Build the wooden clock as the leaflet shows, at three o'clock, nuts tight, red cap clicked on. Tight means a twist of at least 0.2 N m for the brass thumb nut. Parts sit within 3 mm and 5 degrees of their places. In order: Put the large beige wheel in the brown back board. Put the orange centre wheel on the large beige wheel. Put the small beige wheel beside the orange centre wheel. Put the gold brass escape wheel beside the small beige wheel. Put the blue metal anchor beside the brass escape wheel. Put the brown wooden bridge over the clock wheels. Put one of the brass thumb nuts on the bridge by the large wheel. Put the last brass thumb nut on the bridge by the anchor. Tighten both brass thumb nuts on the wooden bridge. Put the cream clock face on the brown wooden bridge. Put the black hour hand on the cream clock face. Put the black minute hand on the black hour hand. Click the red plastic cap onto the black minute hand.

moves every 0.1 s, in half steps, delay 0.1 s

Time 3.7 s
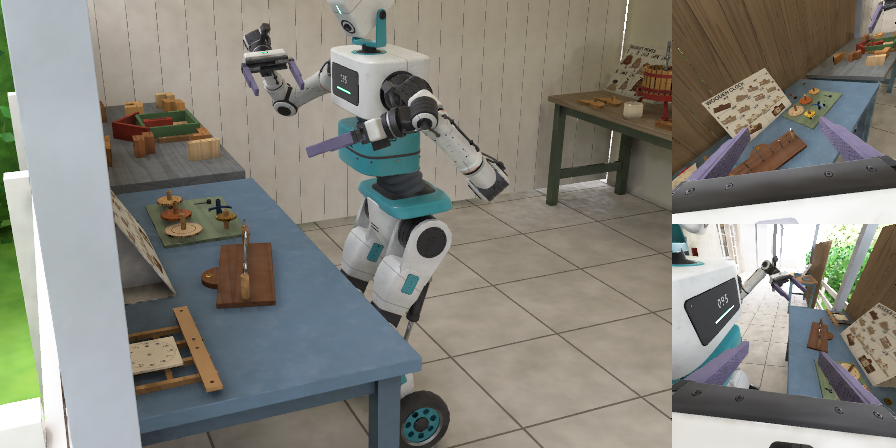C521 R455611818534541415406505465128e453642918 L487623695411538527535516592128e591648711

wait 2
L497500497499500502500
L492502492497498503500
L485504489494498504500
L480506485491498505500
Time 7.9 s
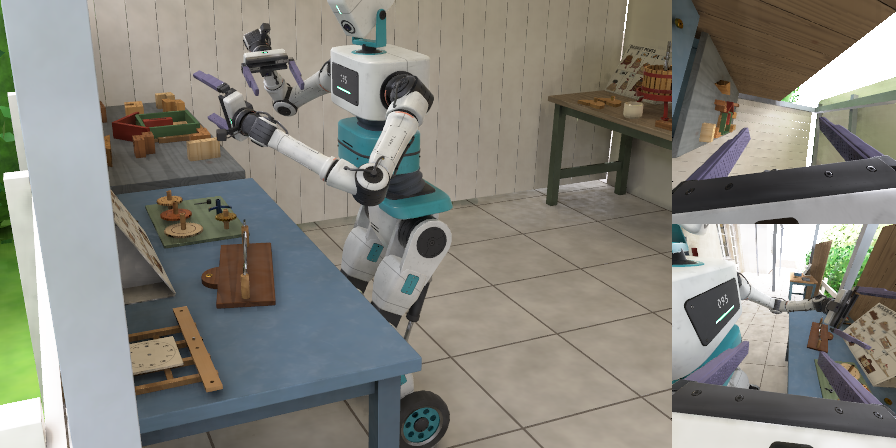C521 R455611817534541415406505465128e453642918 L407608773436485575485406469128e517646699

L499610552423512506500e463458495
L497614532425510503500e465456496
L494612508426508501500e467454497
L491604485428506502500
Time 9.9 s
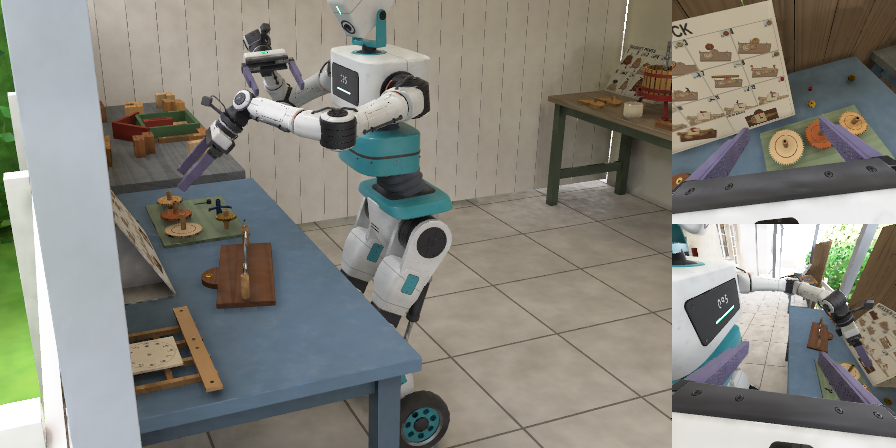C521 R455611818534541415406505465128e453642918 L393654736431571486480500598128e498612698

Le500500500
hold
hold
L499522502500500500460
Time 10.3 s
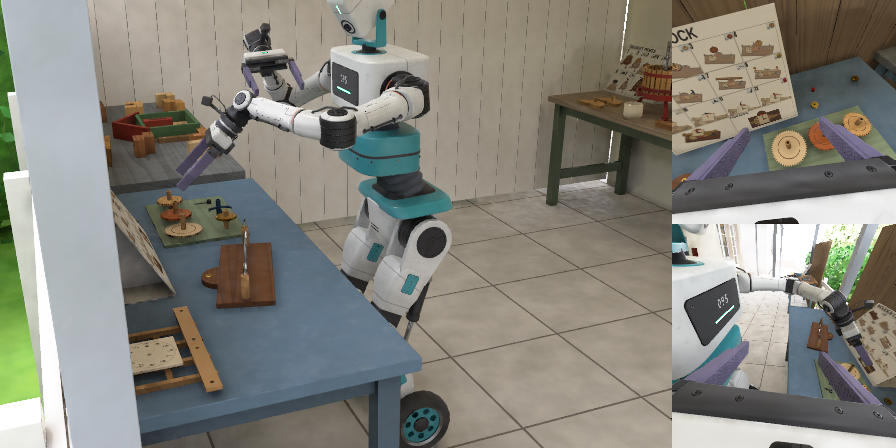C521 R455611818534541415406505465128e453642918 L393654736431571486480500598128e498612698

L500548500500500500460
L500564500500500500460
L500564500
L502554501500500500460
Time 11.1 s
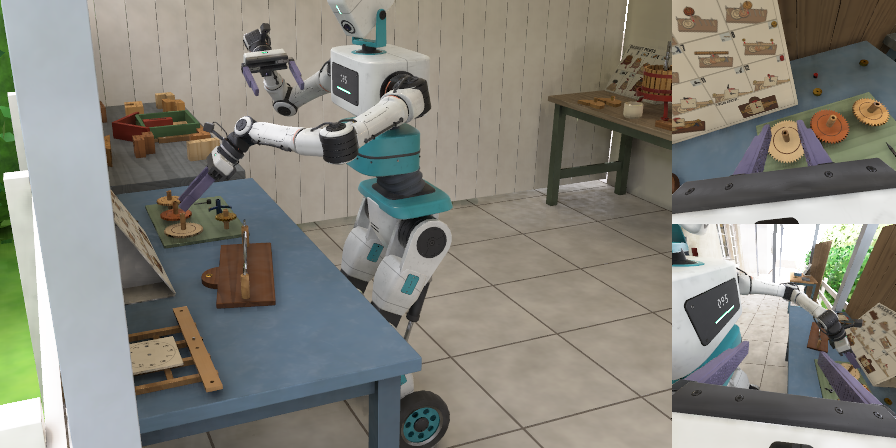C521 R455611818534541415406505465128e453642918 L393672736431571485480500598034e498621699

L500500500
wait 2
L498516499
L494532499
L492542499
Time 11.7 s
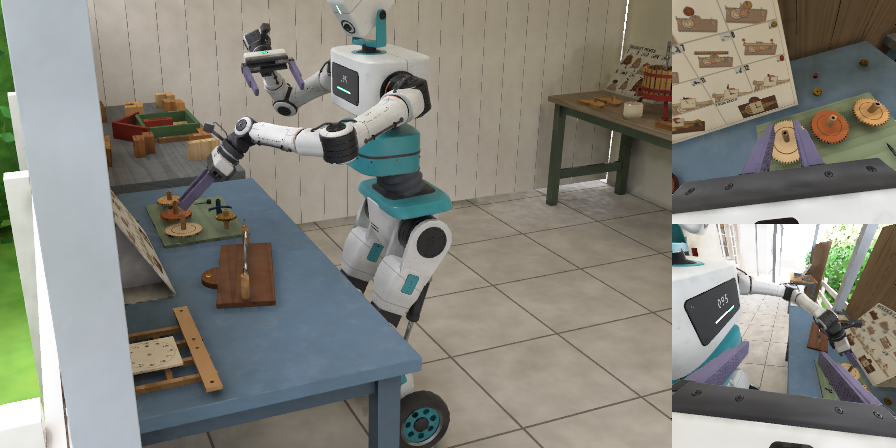C521 R455611818534541415406505465128e453642918 L393674736431571485480500598035e498622700

L493542497e494512508
L494534499
L494524499
L498516499
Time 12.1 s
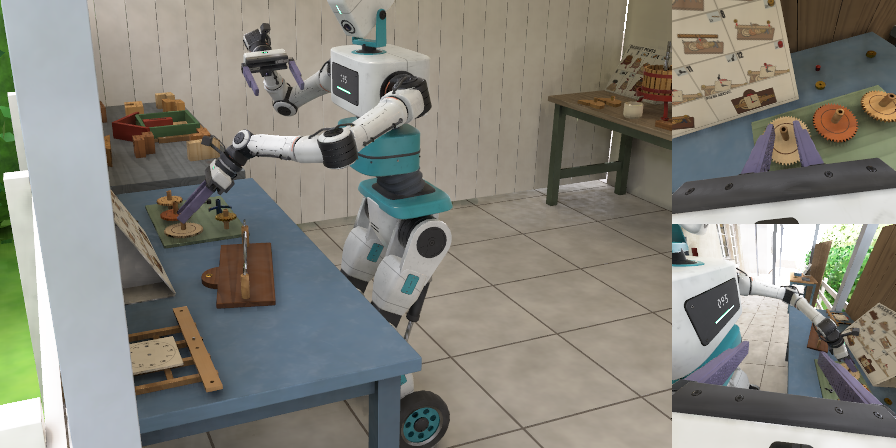C521 R455611818534541415406505465128e453642918 L391682736431571485480500598035e497625701

hold
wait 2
L500498500500500500466
hold
hold
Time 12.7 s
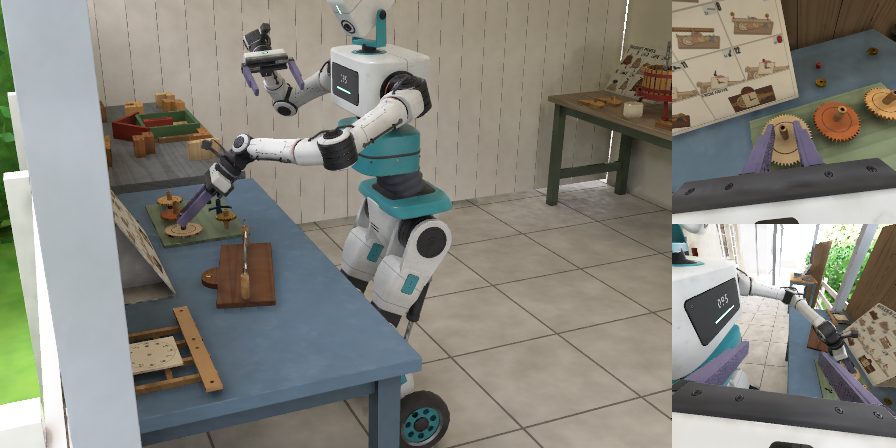C521 R455611818534541415406505465128e453642918 L391683735431571485480500598035e498625701

hold
hold
hold
L500498500
L500484500
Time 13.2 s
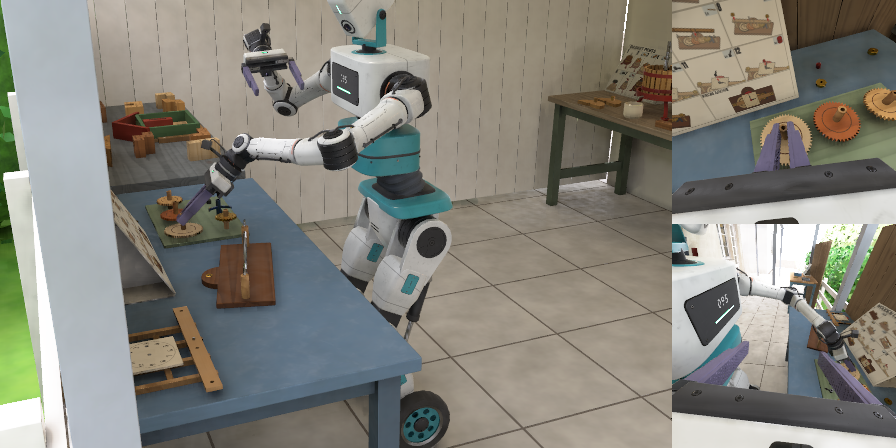C521 R455611818534541415406505465128e453642918 L391683735431571485480500598013e498625701

L500466500
L501452498
L505446493
L516448474501496498500
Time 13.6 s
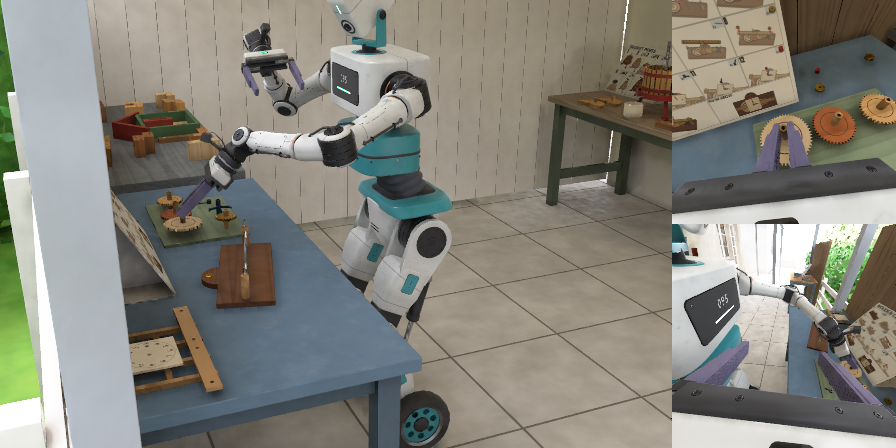C521 R455611818534541415406505465128e453642918 L391675735431571485480500598013e498621700

L527456453500494500500
L537462440502494501500
L543466429502492501500e554476460
L547468420500490500500
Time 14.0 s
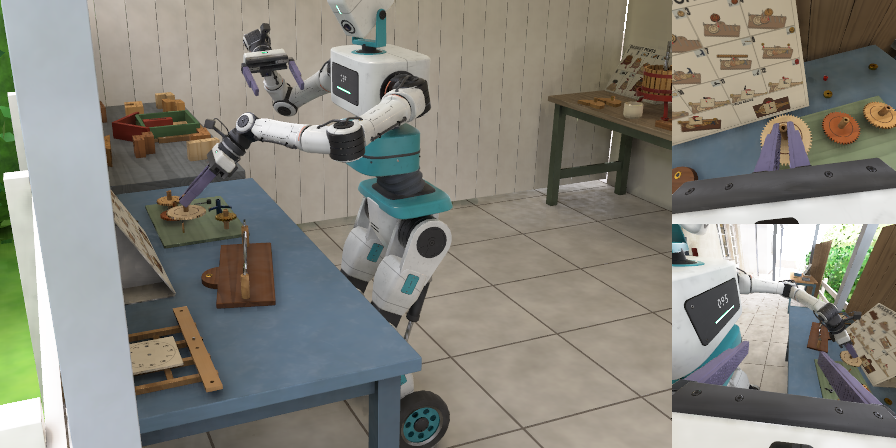C521 R455611817534541415406505465128e453642918 L398666724432571483476499597013e507616692

L551470417498490499500
L552472414498490499500
L553470412501490498500
L554470410501490498500
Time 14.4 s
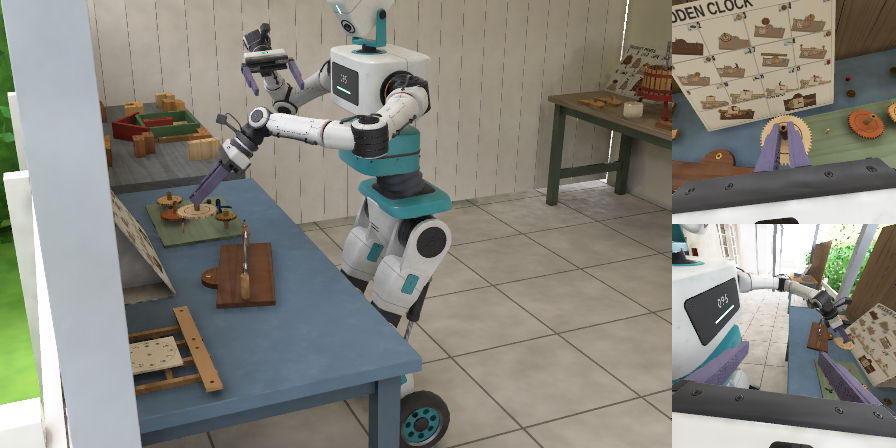C521 R455611818534541415406505465128e453642918 L409659706433571478468500595013e522613685

L554470410500488500500
L554472410500488500500e568478484
L554472410500490500500
L554472410500490500500
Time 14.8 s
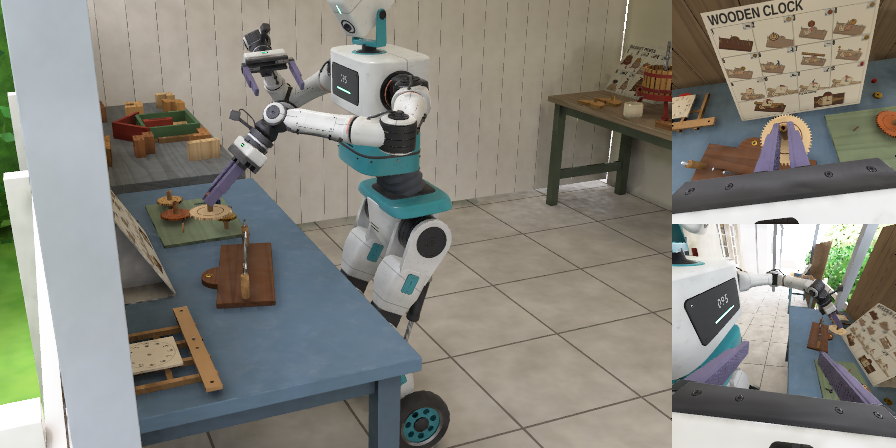C521 R455611817534541415406505465128e453642918 L419654689435571473462500592013e534610682

L554472410498488499500
L553478412498488499500
L551488417500490500500
L548508425500492500500
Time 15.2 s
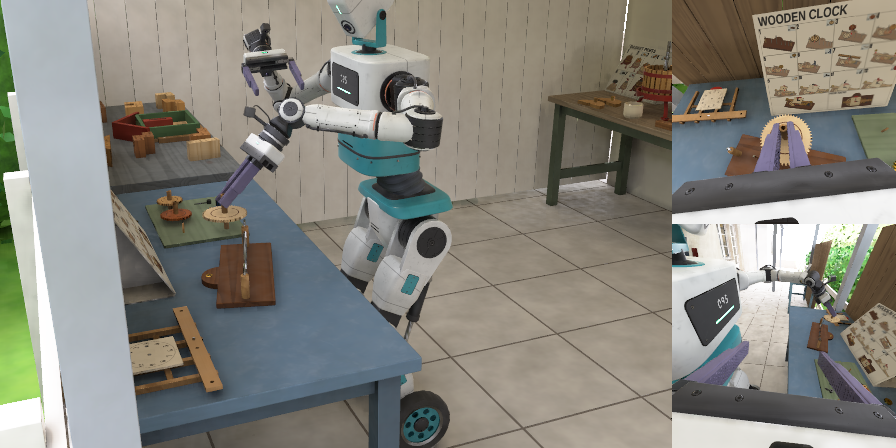C521 R455611818534541415406505465128e453642918 L431648669437571468454500589013e548608681

L543524431500492500500
L531538448500494500500
L522550464498494499500
L514556478
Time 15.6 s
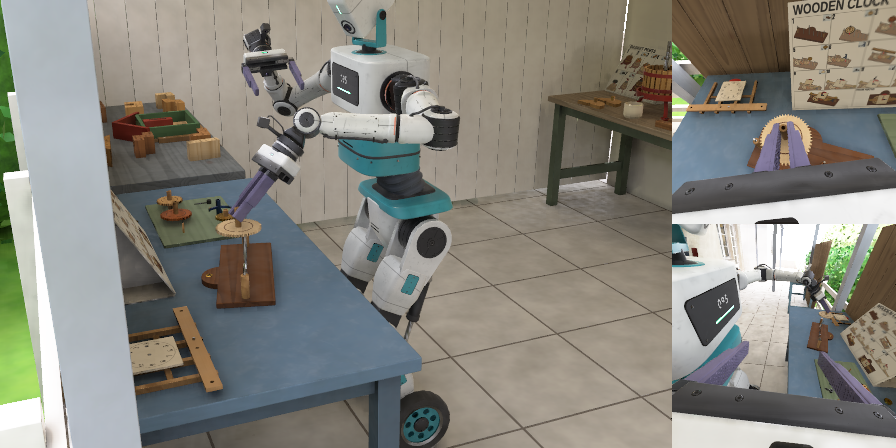C521 R455611817534541415406505465128e453642918 L441654654439571464449500586013e557608681

L510556487
L505546493
L501536498
L499520502
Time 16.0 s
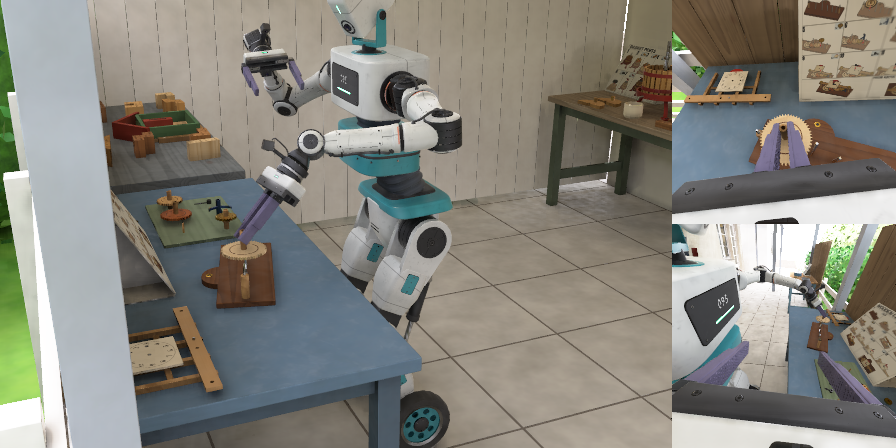C521 R455611817534541415406505465128e453642918 L443665651440571463448500585013e558610681

L500506500
hold
hold
L500502500502500501500
L500506500
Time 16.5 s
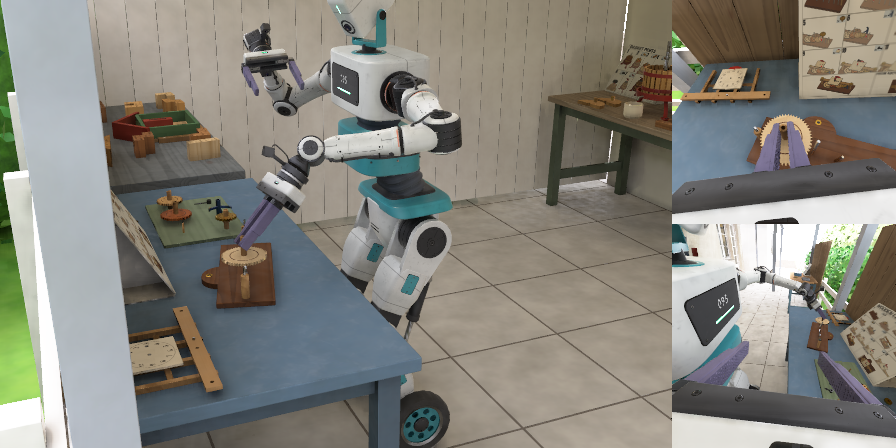C521 R455611818534541415406505465128e453642918 L443667651440571464448500585013e558610681

L500508500
L500510500
L500512500
L500512500
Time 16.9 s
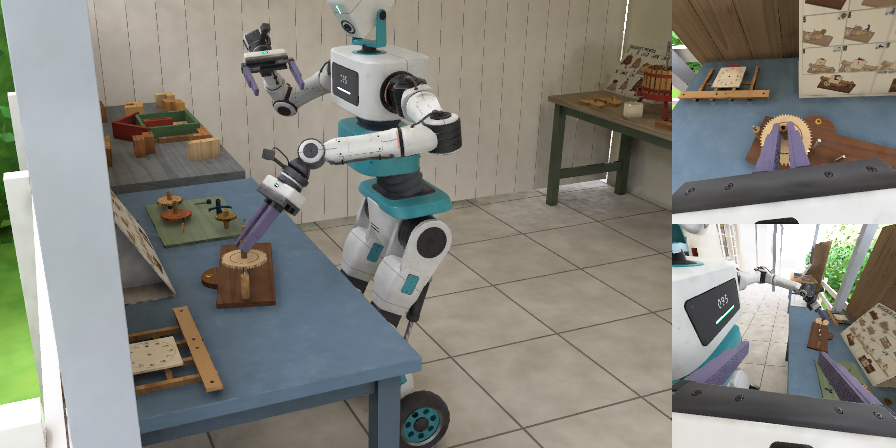C521 R455611818534541415406505465128e453642918 L443669651440571464448500585013e557611681

L500510500
L500510500
L500512500
L500512500
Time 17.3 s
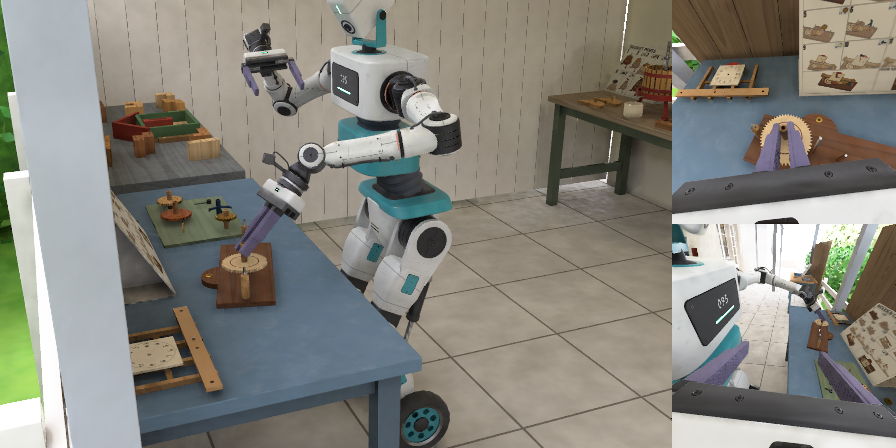C521 R455611818534541415406505465128e453642918 L443671651440571464448500585013e557611681

L500512500
L500512500
L500510500
L500510500
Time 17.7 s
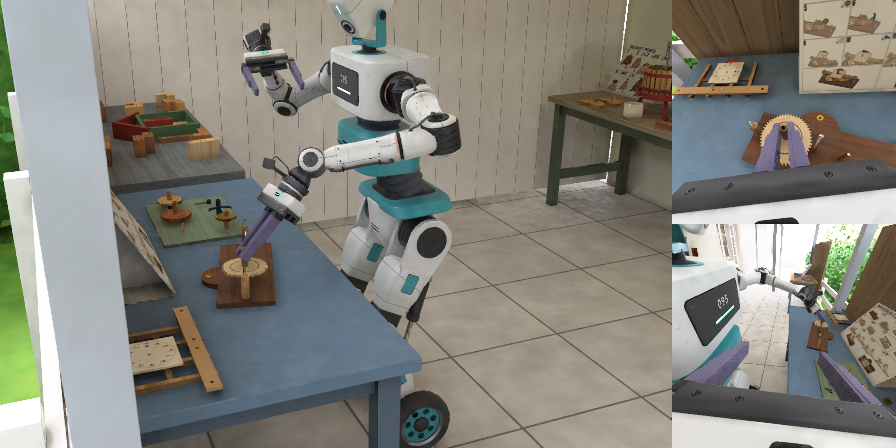C521 R455611817534541415406505465128e453642918 L443674651440571464448500585013e557612681

L500512500
L500512500
L500510500
L499510502
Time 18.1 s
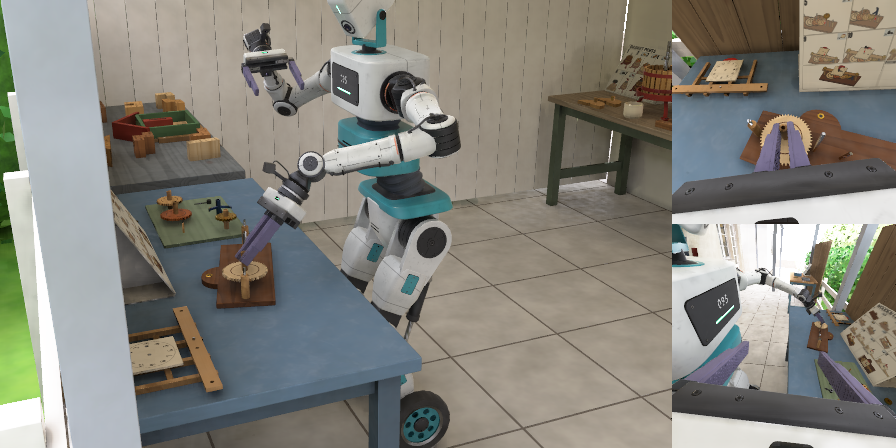C521 R455611817534541415406505465128e453642918 L443676651440571464448500585013e556612681

L500512500
L500512500e498496499
L500510500
L500510500
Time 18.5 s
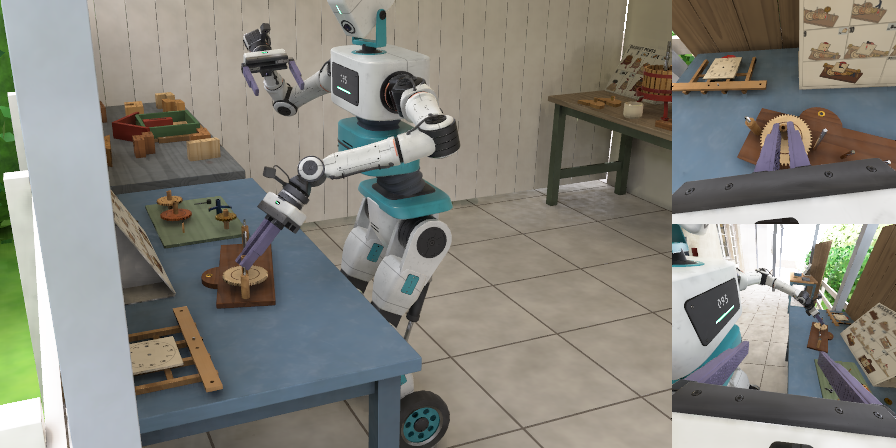C521 R455611817534541415406505465128e453642918 L443679651440571464448500585013e556612681

L500512500
L500510500
L500510500
L500512500
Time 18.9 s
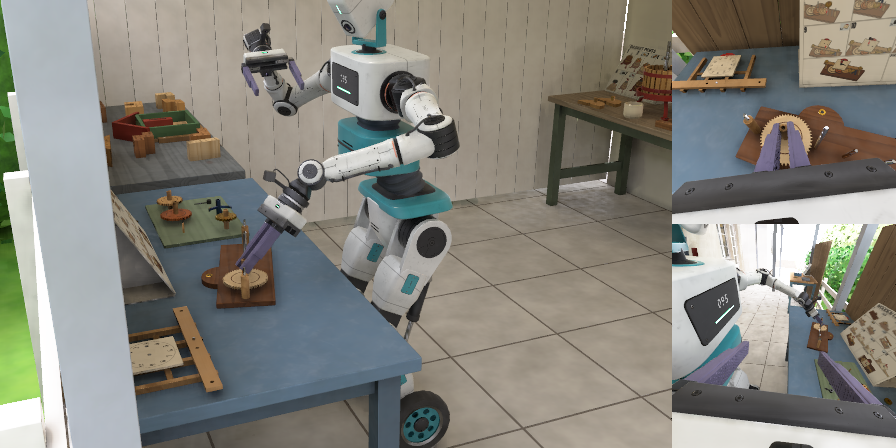C521 R455611818534541415406505465128e453642918 L443681651440571464448500585013e555613681

L500512500
hold
hold
L499504502500500500521
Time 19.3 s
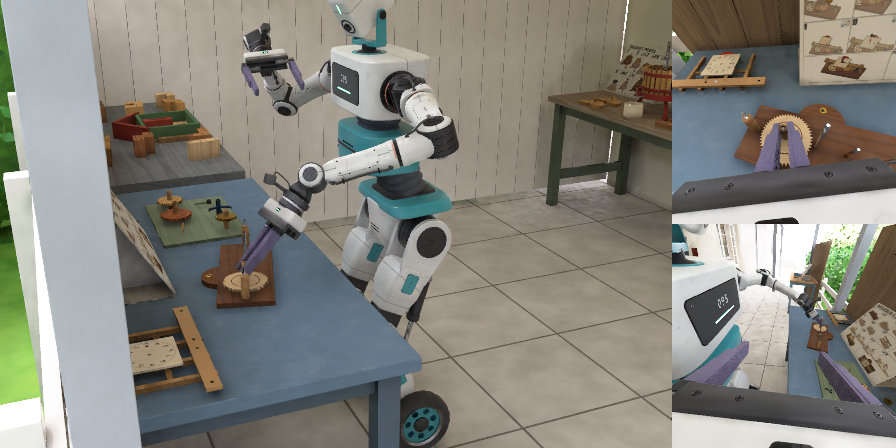C521 R455611818534541415406505465128e453642918 L443682651440571463448500585013e555613681

hold
hold
hold
L500502500
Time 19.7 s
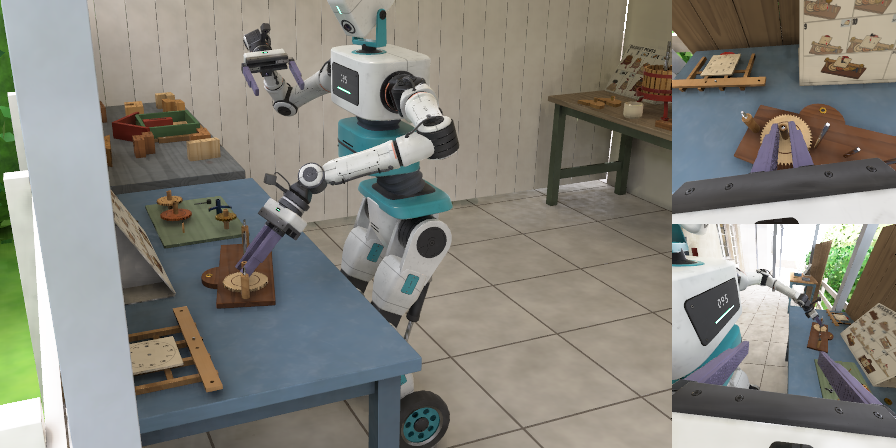C521 R455611817534541415406505465128e453642918 L443683651440571463448500585034e555613681

hold
hold
L500488500
L500470500
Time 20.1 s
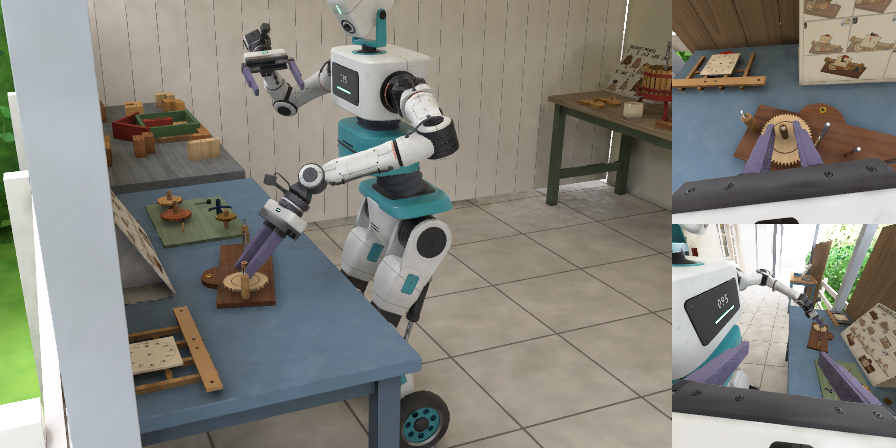C521 R455611817534541415406505465128e453642918 L443682651440571463448500585034e555613681

L499448502
L499432502
L490422518500502500500
L477420543500504500500
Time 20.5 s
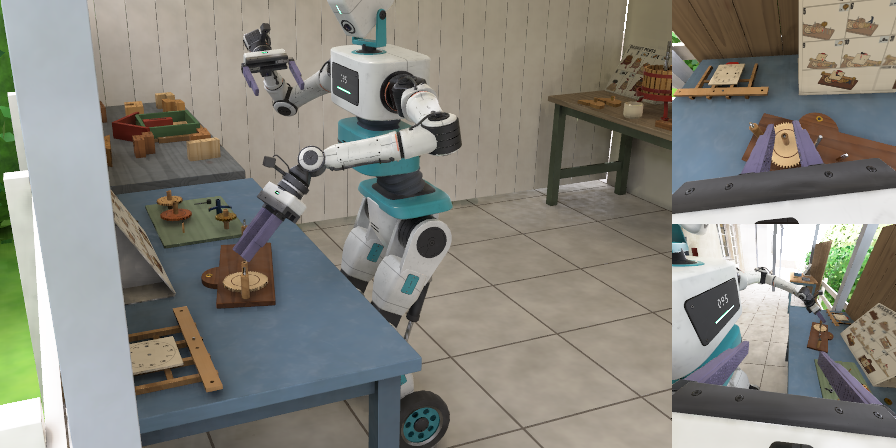C521 R455611817534541415406505465128e453642918 L442668653439571464449500586034e557610681

L463436565500506500500
L454460582501508498500
L450484592501508498500e450498496
L448498595500508500500
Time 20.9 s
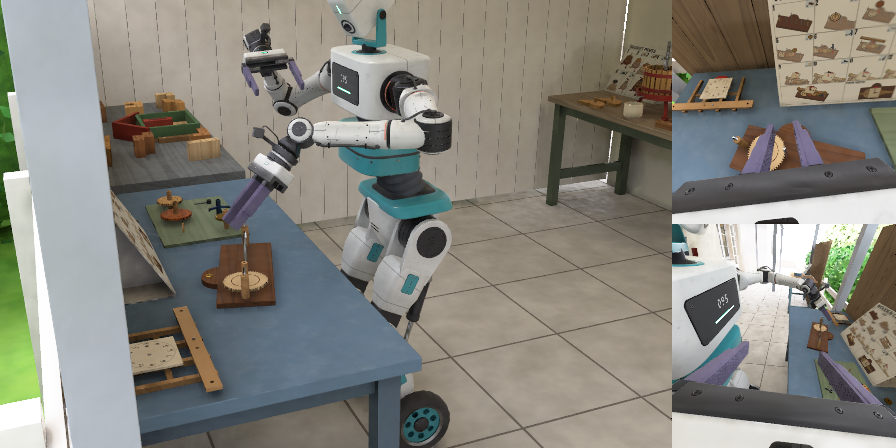C521 R455611817534541415406505465128e453642918 L433658670438571467453500588034e549610681

L448506595500508500500
L448512595500508500500
L446512594500508500500
L447512597500510500500e426512514
